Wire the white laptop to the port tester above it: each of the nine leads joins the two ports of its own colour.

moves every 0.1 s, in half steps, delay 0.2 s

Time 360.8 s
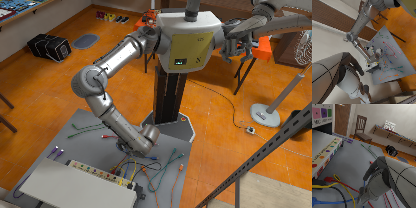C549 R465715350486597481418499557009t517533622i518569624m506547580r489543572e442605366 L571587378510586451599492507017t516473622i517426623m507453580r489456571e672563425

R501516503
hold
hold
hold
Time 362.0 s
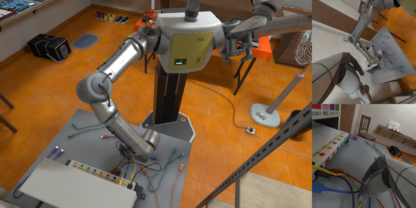C549 R466721347487597479416500554000t518540622i519562624m506547580r489543572e445610364 L571587378510586451599492507017t516473622i517426623m507453580r489456571e672563425

R499484502t501505500i500495499
R498470504t501505500i501494499
R498460505t501506500
R496454509502504501500t500502499i500498499e488468508
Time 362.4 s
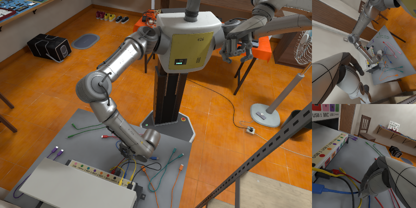C549 R466719347487597479416500554000t519545623i519559625m506547580r489543572e445609364 L571587378510586451599492507017t516473622i517426623m507453580r489456571e672563425

R495446515502510501500t501510495i501489494m500500499r500500498e487464509
R495442524500516500500t502517491i503482489m501500496r500500497e483464512
R496438529500520500500t503523488i505478485r500500497
R496440529500520500500t503523489m500500497r500500497
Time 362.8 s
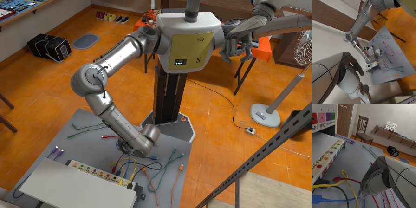C549 R465710349486597480418500557000t519545623i519558625m506547579r489544571e442603366 L571587378510586451599492507017t516473622i517426623m507453580r489456571e672563425

R496448527500518500500t503522489m500500497r500500497
R496456522500516500500t503522489m500500497r500500497
R499474513t503522489m500500497r500500497
R499490506502504501500t503522489m500500497r500501497
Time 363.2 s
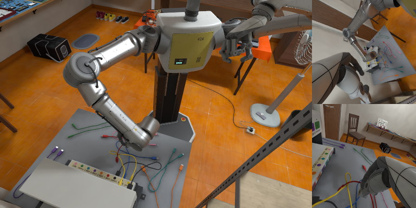C549 R464698355484597481426501568000t519546623i519558625m507547574r489544566e436595371 L571587378510586451599492507017t516473622i517426623m507453580r489456571e673563425

Rt503522488m500500497r500501497
Rt503522488m500500497r500501497
R501498503t503522488m500501497r500501498
Rt503522489
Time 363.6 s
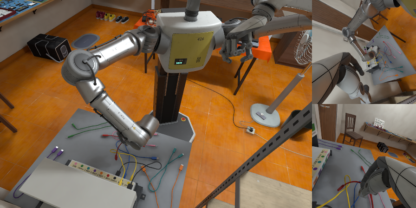C549 R464696356483597483428500570000t519546623i519558625m507547570r489545563e435594372 L571587378510586451599492507017t516473622i517426623m507453580r489456571e673563425

Rt503522489r500502499
Rt503522489
Rt503522488
Rt503522488
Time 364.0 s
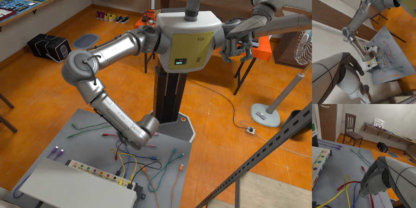C549 R464696356483597483428500570000t519546623i519558625m507548568r489546561e435594372 L571587378510586451599492507017t516473622i517426623m507453580r489456571e672563425

R497496503500502500500t503522489
R485492504500512500500t503522489
R471488506500524500500t503522489
R456486509500534500500t503522488
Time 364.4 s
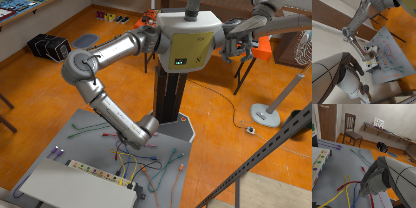C549 R463696356483597483429500571000t519546623i519558625m507548568r489547560e435594372 L571587378510586451599492507017t516473622i517426623m507453580r489456571e672563425

R448490509500540500500t503522488
R440498510500542500500t503522489
R439512509499540502500t503522489
R448532509499536502500t503522489
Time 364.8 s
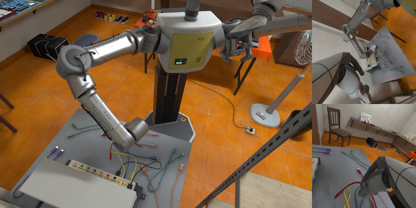C549 R454694357480597488449500586000t519546623i519558625m507548568r489547560e428593377 L571587378510586451599492507017t516473622i517426623m507453580r489456571e673563425

R464550508500528500500t503522488
R484562506500516500500t503522488
R503566503t503522489e522538475
R516564503t503522489
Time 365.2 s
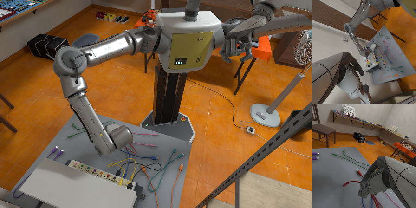C549 R444702359477597494470499596000t519546623i519558625m507548568r489547560e423597381 L571587378510586450599492507017t516473622i517426623m507453580r489456571e673563425

R522558504t503522489
R523554506498500499500t503522489
R523550508t503522489
R519544507t503522488
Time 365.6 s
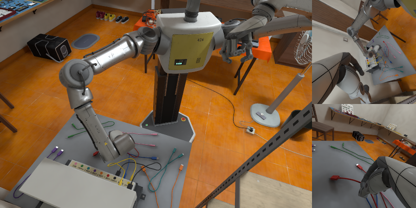C549 R447716359477597494471499596000t519546623i519558625m507548568r489547560e427605377 L571587378510586451599492507017t516473622i517426623m507453580r489456571e672563425

R515540505t503522488
R511534505t503522489
R505524502t503522489
R503512503t503522489
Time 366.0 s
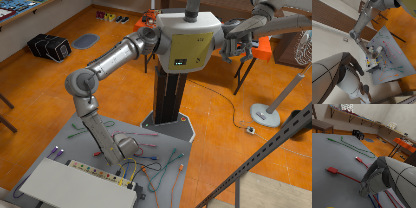C549 R450725360477597493471500596000t519546623i519558625m507548568r489547560e431613373 L571587378510586451599492507017t516473622i517426623m507453580r489456571e672563425

Rt503522489
Rt503522489
Rt503522489
Rt503522488
Rt502521489i504479486
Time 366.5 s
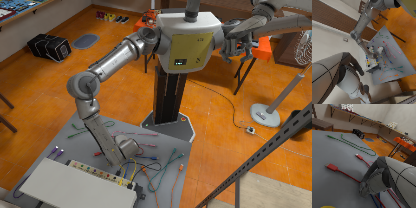C549 R451728360477597493471500596000t519546623i519558625m507548568r489547560e432615373 L571587378510586451599492507017t516473622i517426623m507453580r489456571e672563425

Rt501511493i503487491m500500503r500498503
Rt499495498i500502497m500499506r500499505
Rt498486499i499512498m499499511r500497508
Rt497485500i498514500r500499506
Rr500499505
Rt499496500i499503500m500500502
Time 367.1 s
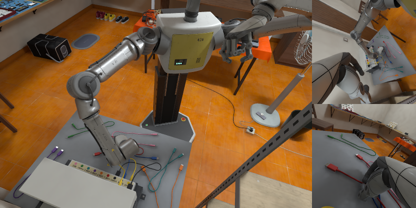C549 R451728360477597493471500596002t518537622i519565623m507547577r489544567e432615373 L571587378510586451599492507017t516473622i517426623m507453580r489456571e672563425

Rr500499502
Ri500499500
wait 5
R501494503
R499478502
R491462500498500505500
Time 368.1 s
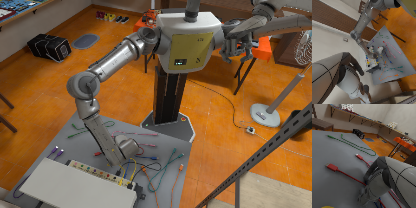C549 R451728360477597493471500596012t516531622i518571624m507547580r489543571e432615373 L571587378510586451599492507017t516473622i517426623m507453580r489456571e672563425

R466456493493502516500
R446460488488504527500
R446468488488504527500
R461478493491502520500
